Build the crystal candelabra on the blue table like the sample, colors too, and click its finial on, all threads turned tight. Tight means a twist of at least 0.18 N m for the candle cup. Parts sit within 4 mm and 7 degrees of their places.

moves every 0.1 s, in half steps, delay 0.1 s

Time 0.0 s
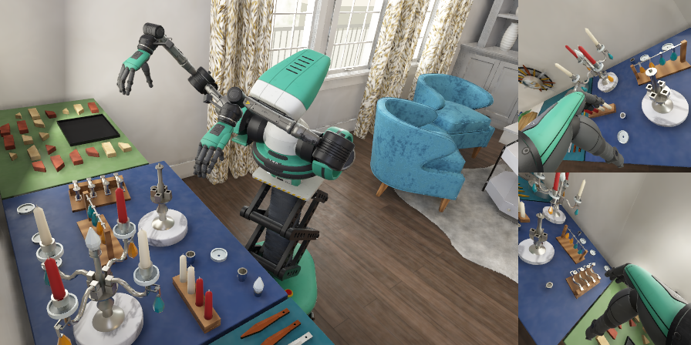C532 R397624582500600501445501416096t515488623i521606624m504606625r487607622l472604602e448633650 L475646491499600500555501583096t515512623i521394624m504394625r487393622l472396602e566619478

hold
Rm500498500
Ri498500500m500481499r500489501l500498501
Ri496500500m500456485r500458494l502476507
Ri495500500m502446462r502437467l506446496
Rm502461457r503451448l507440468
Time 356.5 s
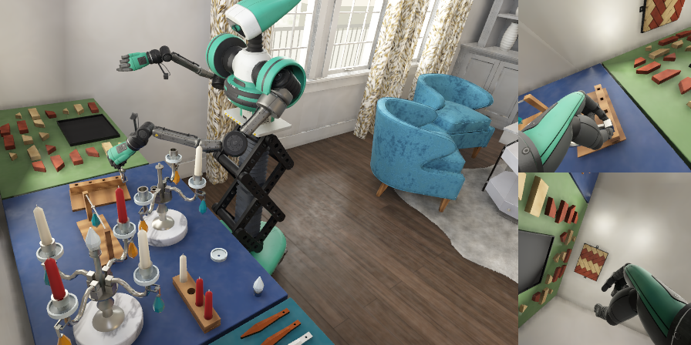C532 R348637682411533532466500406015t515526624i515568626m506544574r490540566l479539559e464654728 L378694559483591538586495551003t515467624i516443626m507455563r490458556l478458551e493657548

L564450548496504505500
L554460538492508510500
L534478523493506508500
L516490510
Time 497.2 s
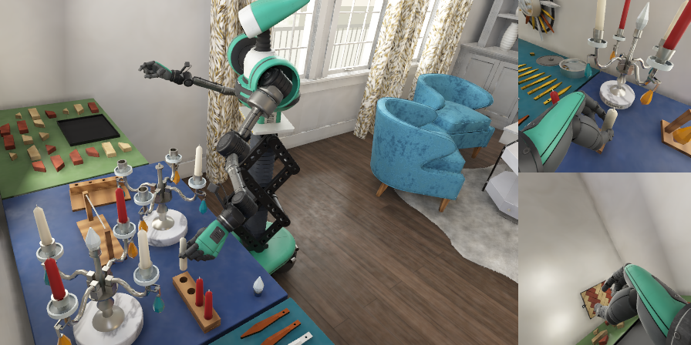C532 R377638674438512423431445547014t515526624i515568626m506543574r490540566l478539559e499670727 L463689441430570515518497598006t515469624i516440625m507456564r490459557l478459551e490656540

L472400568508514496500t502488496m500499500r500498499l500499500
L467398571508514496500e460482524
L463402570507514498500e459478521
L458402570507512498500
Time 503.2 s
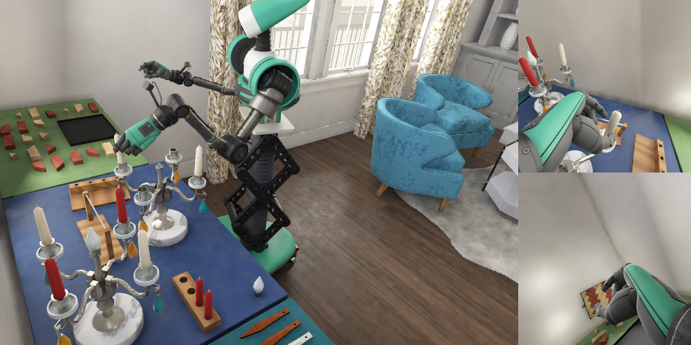C532 R377638674438512423431445547014t515526624i515568626m506543574r490540566l478539559e499670727 L406641499439573530540496592020t515477624i515429626m506457573r490459565l479461559e490664551

L518480491
L518478491
L521484482503496499500
L530496470505486493500
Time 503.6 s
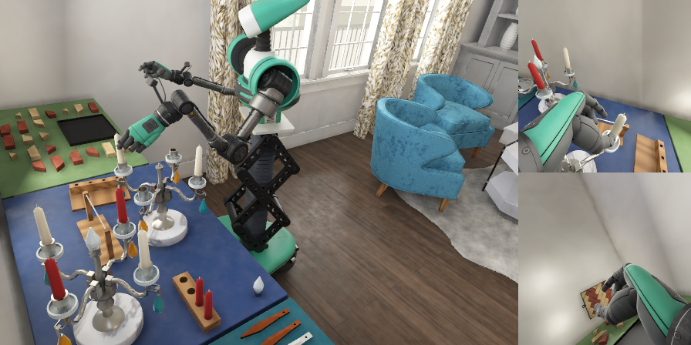C532 R377638674438512423431445547014t515526624i515568626m506543574r490540566l478539559e499670727 L410637497439573530540496592019t515477624i515429626m506457574r490459566l479460559e490663549

L543510449505472485500
L560520432507462479500
L575524420507456475500
L582526417507454475500
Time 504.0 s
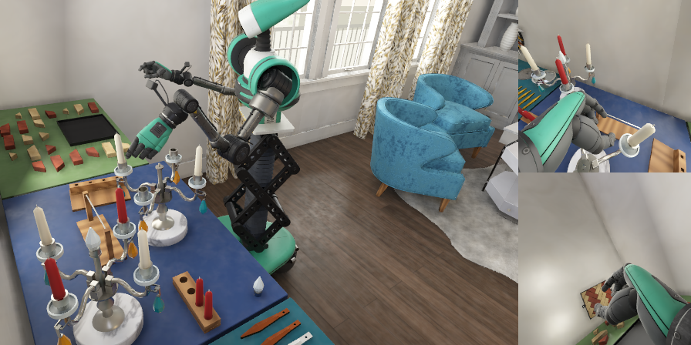C532 R377638674438512423431445547014t515526624i515568626m506543574r490540566l478539559e499670727 L420639486441578521520488597019t515477624i515429626m506457574r490459566l479460559e492661545

L584528417504454476500
L584532419501456479500
L584534419498460480500
L585534420495462483500
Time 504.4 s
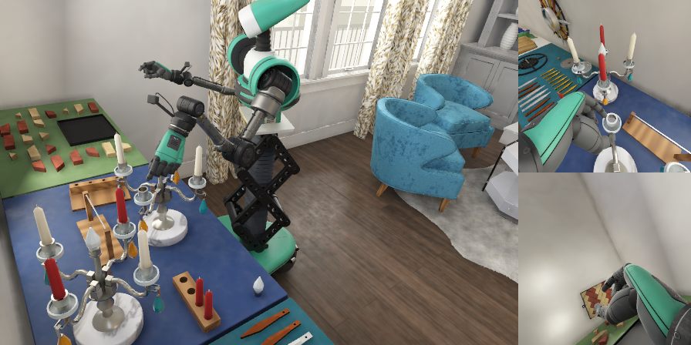C532 R377638674438512423431445547014t515526624i515568626m506543574r490540566l478539559e499670727 L437646469450586507488485598019t515477624i515429626m506457574r490459566l479460559e496660539

L585538422494466487500
L584542424493468491500
L584546424491472495500e545514493
L583550425487474500500e547518498
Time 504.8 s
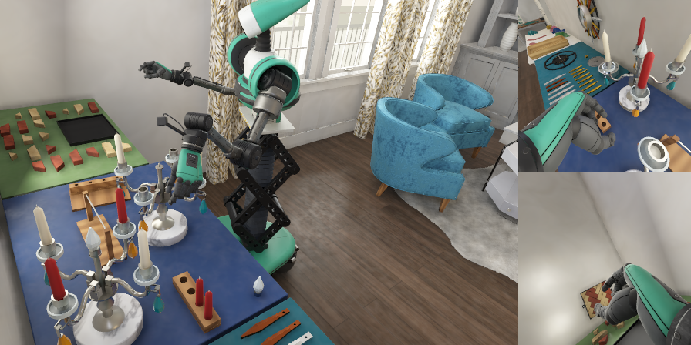C532 R377638674438512423431445547014t515526624i515568626m506543574r490540566l478539559e499670727 L454654453457590493464490593019t515477624i515429626m506457574r490459566l479460559e503661536

L582556425486478504500
L581560427485480507500
L578564428483484511500
L576570429484486516500
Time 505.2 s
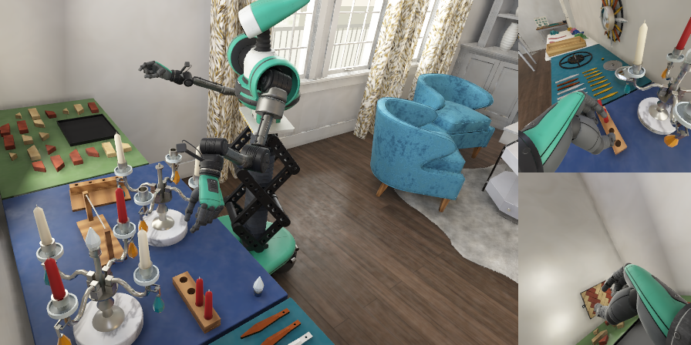C532 R377638674438512423431445547014t515526624i515568626m506543574r490540566l478539559e498670727 L470665438456587478451497587019t515477624i515429626m506457574r490459566l479460559e512664537

L571576430483486519500
L567582430481488523500
L561582435483490524500
L553580440486492523500
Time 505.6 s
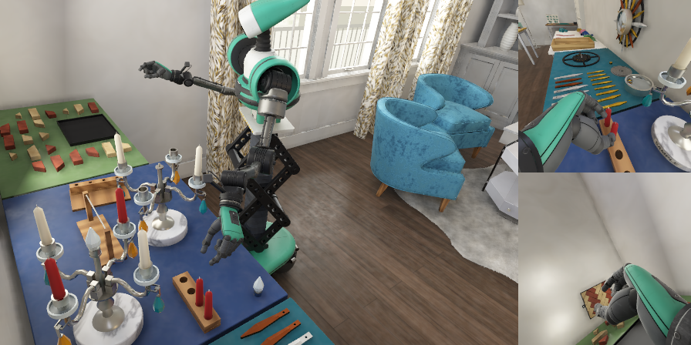C532 R377638674438512423431445547014t515526624i515568626m506543574r490540566l478539559e498670727 L484680423447578465444500583019t515477624i515429626m506457574r490459566l479460559e518668539

L541568451490494516500
L526556462495496509500
L514540471
L509530480
